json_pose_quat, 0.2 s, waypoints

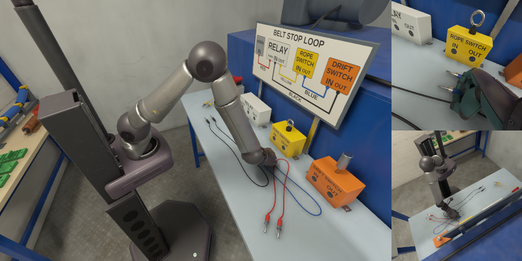R 495 -228 -5, 10 37 -92, 97 -24 0, 2, tips 18 34 105, 20 57 107, 6 43 73, -10 40 65, -21 39 59. Base. Camera 1 -566 652, 37 69 -62, 83 -55 -11
{"arm": {"position": [0.495, -0.228, -0.005], "rotation": [0.120, -0.773, -0.603, -0.155], "gripper": 0.002, "thumb": [0.018, 0.034, 0.105], "index": [0.020, 0.057, 0.107], "middle": [0.006, 0.043, 0.073], "ring": [-0.010, 0.040, 0.065], "little": [-0.021, 0.039, 0.059]}, "base": [0.000, 0.000, 0.000]}

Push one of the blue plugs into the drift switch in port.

{"arm": {"position": [0.495, -0.227, -0.005], "rotation": [0.119, -0.772, -0.604, -0.159], "gripper": 0.000, "thumb": [0.019, 0.050, 0.097], "index": [0.022, 0.041, 0.098], "middle": [0.006, 0.043, 0.070], "ring": [-0.010, 0.041, 0.062], "little": [-0.020, 0.039, 0.057]}}
